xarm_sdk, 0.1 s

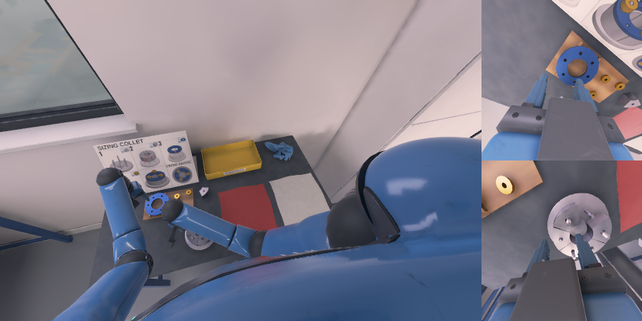R 372 104 81, 0 0 -100, -43 -90 0, 54. L 562 280 117, 1 0 -100, 24 -97 0, 54. Base. Camera 98 -28 876, 54 -22 -81, -38 -92 0
right.set_servo_cartesian([372.2, 103.8, 81.2, -180.0, 0.2, -25.2])
right.set_gripper_position(487)
left.set_servo_cartesian([562.2, 280.2, 116.9, 179.8, -0.3, 13.8])
left.set_gripper_position(487)
base.move(0.0, 0.0, 0.0)

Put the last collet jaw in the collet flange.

right.set_servo_cartesian([382.7, 97.4, 111.9, -180.0, 0.2, -27.2])
left.set_servo_cartesian([562.3, 280.1, 116.9, 179.8, -0.3, 13.8])
base.move(0.0, 0.1, 0.0)
